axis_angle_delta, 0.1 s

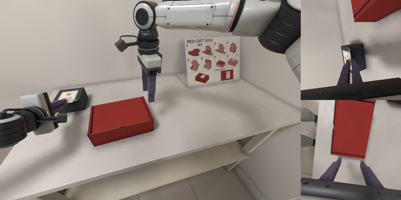R 522 -121 137, 2 0 -100, 100 2 2, 69. L 628 243 84, 90 -3 -43, -43 1 -90, 7. Base. Head -16 39. Camera 152 -24 411, 75 -22 -63, -28 -96 0

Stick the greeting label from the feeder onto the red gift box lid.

right position: 0.0 0.0 0.0; gripper: 5.2
left position: 0.0 0.0 0.0; gripper: 0.0
base: 0.0 0.0 0.0
